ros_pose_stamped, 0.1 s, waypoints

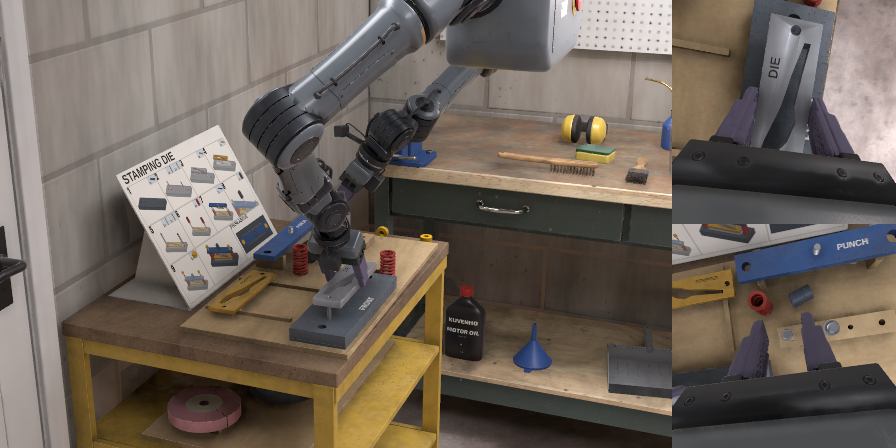R 386 -124 999, 58 1 -82, 3 -100 0, 38. L 287 67 928, 1 -54 -84, -100 -2 0, 56. Base. Camera -415 1792 1710, 36 -87 -34, -92 -38 -1
right_pose: {position: {x: 0.3863, y: -0.1240, z: 0.9990}, orientation: {x: -0.953, y: -0.014, z: -0.302, w: 0.003}}
right_gripper: {position: 0.0376}
left_pose: {position: {x: 0.2865, y: 0.0671, z: 0.9277}, orientation: {x: 0.686, y: -0.671, z: 0.201, w: 0.197}}
left_gripper: {position: 0.0559}
base: {forward: 0.0000, left: 0.0000, turn_left: 0.000}

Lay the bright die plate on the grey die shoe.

right_pose: {position: {x: 0.3863, y: -0.1238, z: 0.9989}, orientation: {x: -0.953, y: -0.014, z: -0.302, w: 0.003}}
left_pose: {position: {x: 0.2857, y: 0.0689, z: 0.9197}, orientation: {x: 0.691, y: -0.668, z: 0.199, w: 0.193}}
left_gripper: {position: 0.0459}
base: {forward: -0.0001, left: 0.0001, turn_left: 0.000}
